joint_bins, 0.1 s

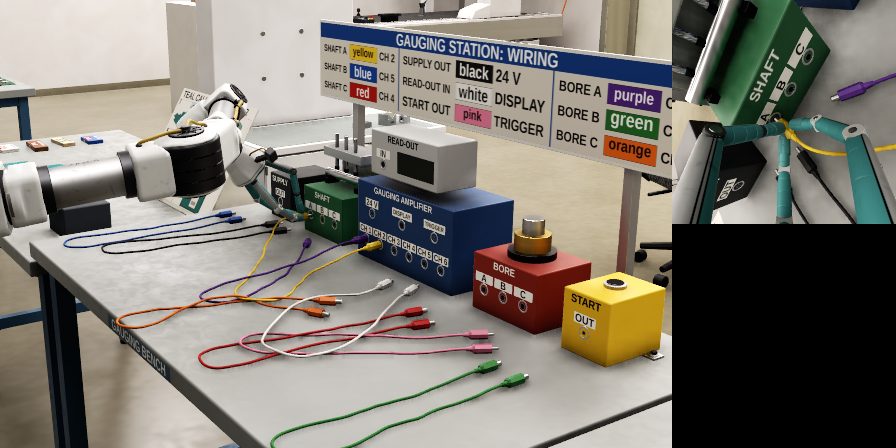R joints 109 10 -88 79 -126 74 66, 790 121 899, 71 8 -69, -69 -8 -72, 7, tips 0 -5 196, 11 7 199, -10 7 199. Torso joints 185. Base. Camera 98 -1699 1447, 38 88 -28, 92 -39 -1

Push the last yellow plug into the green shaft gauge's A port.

128 128 128 128 128 128 128 0 128 127 128 128 128 128 128 128 128 128 128 128 128
